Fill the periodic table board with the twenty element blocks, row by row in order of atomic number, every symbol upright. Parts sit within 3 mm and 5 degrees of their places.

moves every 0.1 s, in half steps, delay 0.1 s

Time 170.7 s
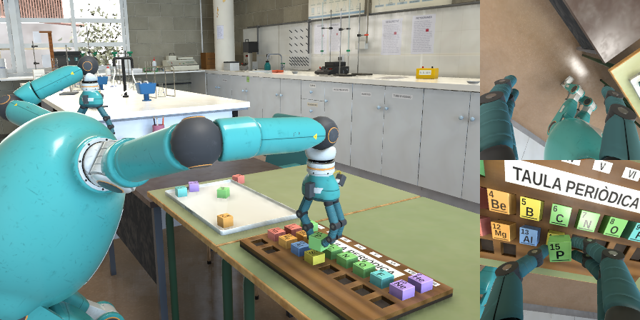C513 R545604487500600500561500421031t500476646i512523647m488524646e481538449 L362567672500600500597500475126t500575645i512426647m488426647e300543649

R516524463500530500500
R507518481500514500500
R503510494
R499506499
hold
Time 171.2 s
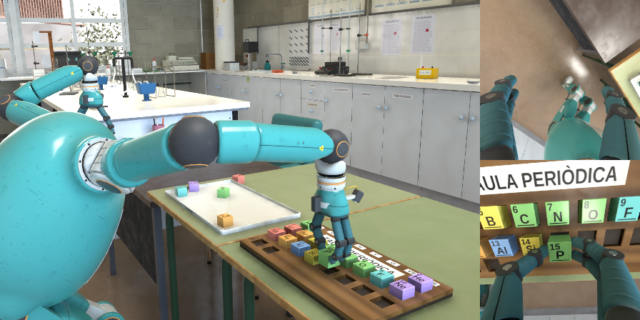C513 R547608482500600500549500413031t500476646i512523647m488524646e480538449 L362567672500600500597500475126t500575645i512426647m488426647e300543649

R500500500
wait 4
Rt500506498i500496499
R501504501t500510496i500492498m500493498
R501508501t500514495i500490497m500490497
R501512501
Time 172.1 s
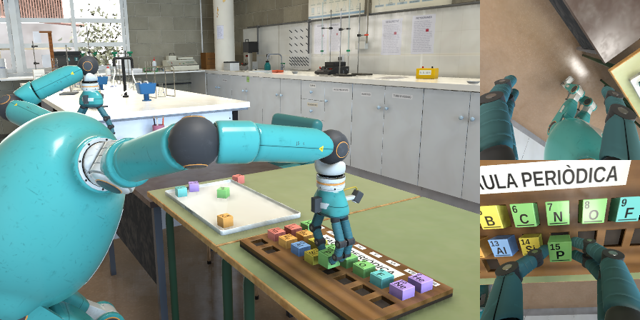C513 R547608482500600500549500413030t500477645i512523646m488524646e480538449 L362567672500600500597500475126t500575645i512426647m488426647e300543649

R499510501t500512496i500489497
R499510501
R500508500i500490497
R500508500
R500508500t500511497i500491498m500492498
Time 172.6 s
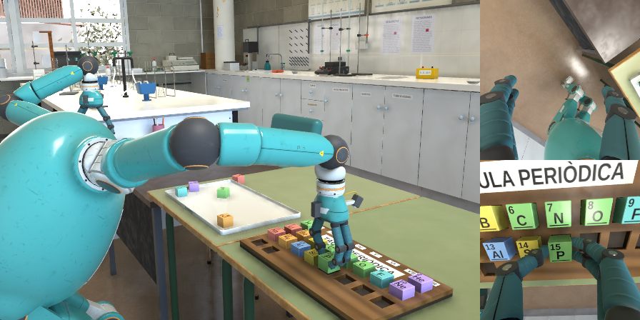C513 R547611482500600500549500413029t500477645i512523646m488523646e481539449 L362567672500600500597500475126t500575645i512426647m488426647e300543649

Rt500510497
hold
Ri500492498
Rt500509497m500493498
Rt500507498i500494499m500495499
Rt500502500i500498500m500498500
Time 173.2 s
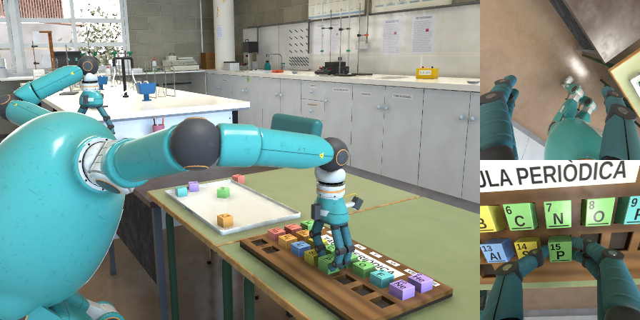C513 R547612482500600500549500413029t500477645i512523647m488523646e481539449 L362567672500600500597500475126t500575645i512426647m488426647e300543649

Rt500499500i500501500m500501500
R501500499t500498500i500502500m500502500
Rt500498500
R500500500
Rt500499500
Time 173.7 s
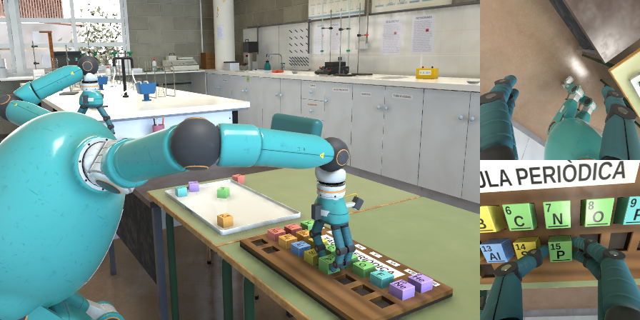C513 R547612482500600500549500413034t500475645i512526647m488526647e481539449 L362567672500600500597500475126t500575645i512426647m488426647e300543649

hold
R500498500
R501492499t500498500
R500484500
R499476501t500499500
